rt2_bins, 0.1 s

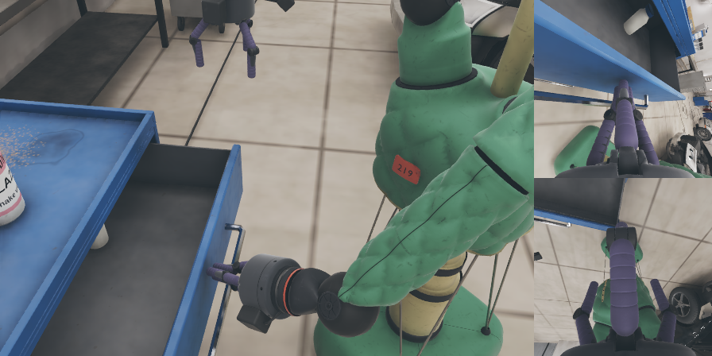R 454 -267 291, 0 0 -100, 0 -100 0, 102. L 653 -31 93, 27 -86 -44, -3 -46 89, 2. Camera 855 378 686, -45 -60 -66, -80 60 0

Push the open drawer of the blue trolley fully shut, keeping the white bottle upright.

0 128 128 128 128 128 128 0 136 120 128 128 128 128 255
